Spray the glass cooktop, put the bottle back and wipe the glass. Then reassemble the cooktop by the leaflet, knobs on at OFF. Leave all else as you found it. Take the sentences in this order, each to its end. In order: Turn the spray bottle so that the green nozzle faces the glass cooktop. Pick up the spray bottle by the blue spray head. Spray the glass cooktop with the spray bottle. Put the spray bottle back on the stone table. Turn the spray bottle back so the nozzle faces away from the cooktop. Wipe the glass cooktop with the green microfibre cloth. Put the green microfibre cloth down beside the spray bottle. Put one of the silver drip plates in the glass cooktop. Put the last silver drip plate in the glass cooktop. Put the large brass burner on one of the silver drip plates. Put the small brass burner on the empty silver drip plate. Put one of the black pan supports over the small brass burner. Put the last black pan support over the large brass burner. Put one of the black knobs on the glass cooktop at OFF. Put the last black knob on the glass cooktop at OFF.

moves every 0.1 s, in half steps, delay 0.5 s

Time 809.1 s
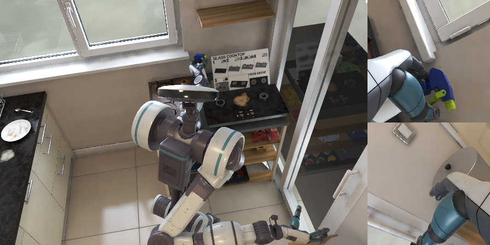C548 R619852407572516568566513426119t521486652i530630654m506630655e448846386 L505861725549500587585479452058t522484654i530406655m506405655e456884566

Li500505499
L500500500t501490499i500508499m500504499
L500492500t500491499m500505499
L500482500
L500470500
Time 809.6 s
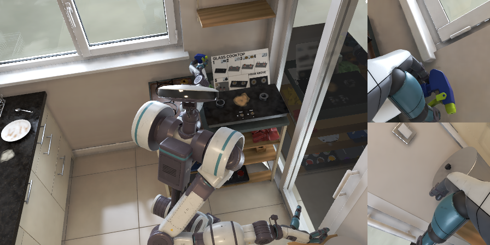C548 R619852407572516568566513426119t521486652i530630654m506630655e448846386 L505861725549500587585479452057t521487654i530411655m506407654e455884566

L500462500
L500454500
L500452500t503492500i500505499e500490514
L500466500e498492511
Le499498504
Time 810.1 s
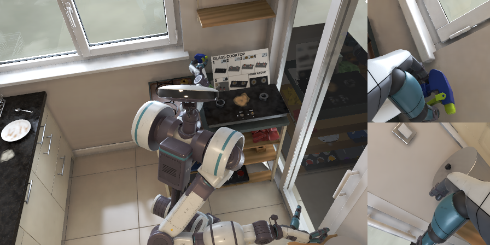C548 R619852407572517568566512426119t521486652i530630654m506630655e448846386 L505860725549500587585479452052t520484653i530413655m506409654e456884566

hold
hold
hold
hold
hold
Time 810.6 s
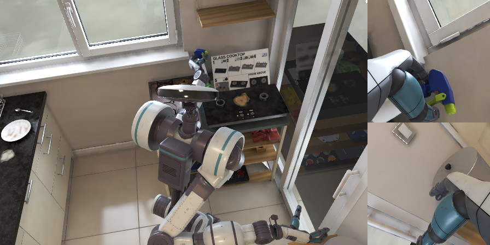C548 R619851407572516568566513426119t521486652i530630654m506630655e448846386 L505850726549500587585479452053t521484653i530414655m506409654e456882568

L495476458502490510500
L489454417501482520500t502493500m500502500e485522468
L487442395502478526500e447518482
L485446395502478526500t502493499i500504499e418506507
L485460395502478526500t501493499e428506503
